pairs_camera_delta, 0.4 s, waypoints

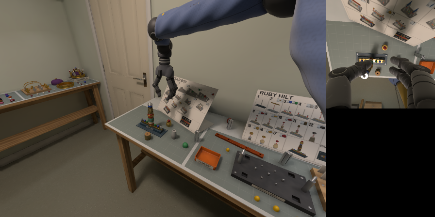R 7 -80 756, 0 89 46, 82 27 -51, 48, tips 0 -36 176, 15 35 178, -15 35 178. Base. Head 2 28. Camera 1365, 0 -88 -47

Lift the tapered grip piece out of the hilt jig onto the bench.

position x=-81 y=+2 z=-21 rotation rx=-0.1 ry=+0.1 rz=-0.2 thumb thumb_x=+0 thumb_y=+1 thumb_z=+0 index index_x=+0 index_y=+0 index_z=+0 middle middle_x=+0 middle_y=+0 middle_z=+0 | base forward=+0 left=+0 turn_left=+0.0
